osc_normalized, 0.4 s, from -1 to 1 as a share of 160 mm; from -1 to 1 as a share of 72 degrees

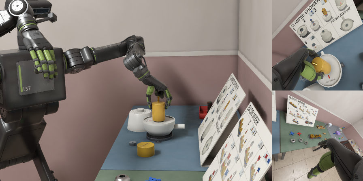R 520 -158 375, 0 0 -100, 100 0 0, 96, tips 15 -12 123, 21 106 124, 4 106 125, -13 107 122, -28 104 102. L 434 398 143, -1 0 -100, -65 -76 0, 48, tips 16 -16 125, 24 -79 125, 6 -79 125, -11 -43 56, -22 -42 51. Base. Camera 1690 -722 586, -76 61 -22, 63 78 -4

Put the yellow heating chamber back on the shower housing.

[0.001, 0.002, 0.000, 0.000, 0.000, 0.000, -1.00, 0.000, 0.000, 0.000, 0.000, 0.000, 0.000, 0.000, 0.000, 0.000, 0.000, 0.000, 0.000, 0.000, 0.000, 0.000, -0.002, 0.003, 0.001, -0.003, 0.000, -0.594, 0.31, 0.002, -0.024, -0.013, -0.005, 0.014, 0.000, -0.002, 0.016, -0.001, 0.000, 0.000, 0.000, 0.000, 0.000, 0.000, 0.000, 0.000, 0.000]
